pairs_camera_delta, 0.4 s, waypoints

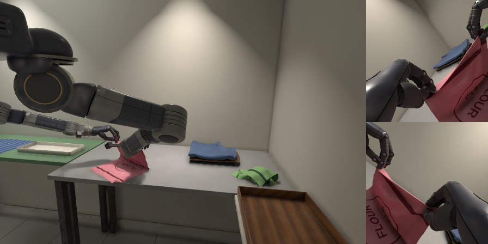R -222 135 1032, -1 61 79, 3 -79 61, 0, tips 14 50 120, 17 59 125, 4 54 124, -13 52 121, -28 54 109. L -384 107 1157, 58 71 39, -73 67 -15, 0, tips 13 -54 118, 25 -50 123, 4 -59 126, -13 -51 122, -27 -53 109. Base. Camera 1259, 2 -98 -21

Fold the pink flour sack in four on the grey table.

R: position x=-19 y=+29 z=-16 rotation rx=-0.1 ry=+0.0 rz=+0.1 thumb thumb_x=+6 thumb_y=+24 thumb_z=-14 index index_x=+2 index_y=-21 index_z=-9 middle middle_x=+1 middle_y=-6 middle_z=-3 ring ring_x=+0 ring_y=+0 ring_z=+0 little little_x=+0 little_y=+0 little_z=+0 | L: position x=-18 y=+29 z=-17 rotation rx=+0.0 ry=+0.2 rz=+0.1 thumb thumb_x=+6 thumb_y=-19 thumb_z=-12 index index_x=-5 index_y=+12 index_z=-6 middle middle_x=+1 middle_y=+13 middle_z=-6 ring ring_x=+0 ring_y=-1 ring_z=+0 little little_x=+0 little_y=+0 little_z=+0 | base forward=+0 left=+0 turn_left=+0.0
